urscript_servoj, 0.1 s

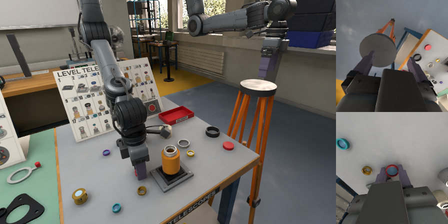R joints -9 -1 19 78 -6 -69 101, 320 -355 857, 0 0 -100, -91 42 0, 35. L joints 10 -1 -8 92 0 -102 8, 487 184 1078, 0 0 -100, 0 -100 0, 94. Torso joints 724. Base. Camera 654 -563 1272, -61 63 -48, 74 68 -4
servoj([-0.1626, -0.0187, 0.3365, 1.3540, -0.0966, -1.1960, 1.7603]) # right
rq_move(161) # right
servoj([0.1804, -0.0260, -0.1331, 1.6041, -0.0073, -1.7864, 0.1428]) # left
rq_move(0) # left
set_torso([0.724])
set_base([0.000, 0.000, 0.0000])

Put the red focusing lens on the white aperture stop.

servoj([-0.1676, -0.0215, 0.3383, 1.3713, -0.0976, -1.2077, 1.7596]) # right
rq_move(170) # right
